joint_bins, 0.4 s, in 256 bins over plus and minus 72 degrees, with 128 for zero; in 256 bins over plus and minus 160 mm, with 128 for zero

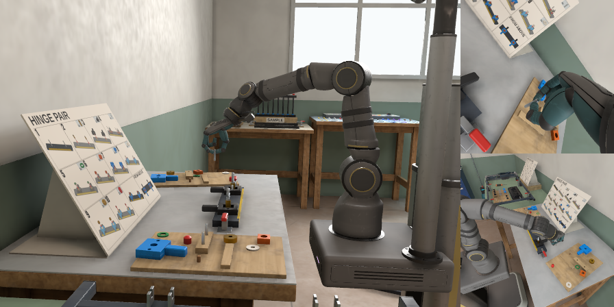R joints 6 1 -23 105 33 45 -56, 475 -138 107, 5 -1 -100, 99 16 4, 0, tips 15 29 90, 16 43 92, 5 38 54. Torso joints 402. Base. Camera 336 1143 327, 7 -98 -17, -100 -7 2

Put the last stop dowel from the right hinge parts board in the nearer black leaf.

123 104 136 154 123 123 126 2 128 128 128 128 128 128 128 128 128 128 128 128 128
